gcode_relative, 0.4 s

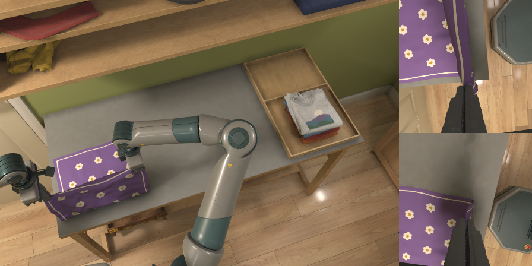R 500 -172 1025, 4 1 -100, -100 -5 -4, 3. L 484 154 1037, 4 0 -100, -100 -4 -4, 2. Base. Camera -59 -235 2191, 47 -14 -87, -30 -95 -1

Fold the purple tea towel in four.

T1 G91 G1 X33.0 Y2.1 Z-8.1 A-0.1 B3.6 C0.1 S0.0
T2 G91 G1 X33.0 Y1.7 Z-8.3 A-0.5 B3.5 C0.2 S4.1
